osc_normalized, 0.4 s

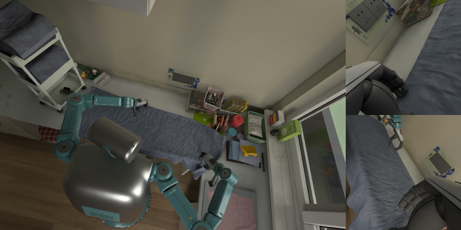R 266 -480 899, 8 5 -100, 81 57 10, 40, tips 15 19 124, 21 74 125, 4 74 125. L 599 -1 780, 5 -4 -100, -82 57 -7, 41, tips 15 -19 124, 21 -74 125, 4 -75 125. Camera -25 -189 1928, 48 -4 -88, 19 -97 15

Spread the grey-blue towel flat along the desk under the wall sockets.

[0.000, 0.000, 0.000, 0.000, 0.000, 0.000, 0.17, 0.000, 0.000, 0.000, 0.000, 0.000, 0.000, 0.000, 0.000, 0.000, 0.002, -0.001, -0.031, 0.000, 0.000, 0.000, 0.17, 0.000, 0.000, 0.000, 0.000, 0.000, 0.000, 0.000, 0.000, 0.000]
